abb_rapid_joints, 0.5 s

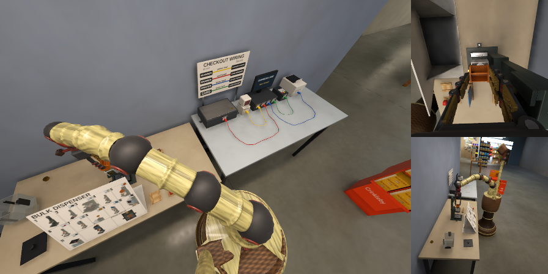R joints -52 57 0 50 0 72 133, 533 640 1001, -1 0 -100, 99 15 -1, 49. Torso joints 236. Base. Camera 48 180 1716, 55 -17 -81, -29 -96 1
MoveAbsJ [-51.7,57.4,0.2,50.3,0.4,72.0,132.8], vmax, fine, tool0;
g_MoveTo 49.1;
Set_torso [235.8];
Set_base [0.0,0.0,0.0];

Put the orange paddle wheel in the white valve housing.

MoveAbsJ [-51.5,57.2,0.7,51.0,0.0,70.8,132.7], vmax, fine, tool0;
g_MoveTo 39.7;
